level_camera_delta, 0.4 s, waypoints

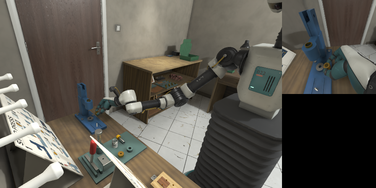R -225 488 755, -64 70 -33, -48 -3 88, 10, tips 15 29 124, 15 63 125, 6 45 63, -10 43 56, -22 41 51. Base. Camera 559, 3 42 90, 100 -7 0

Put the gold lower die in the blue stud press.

R469504478495502502490t501513497i501489497m500500500r500499500l500500500 B500501500
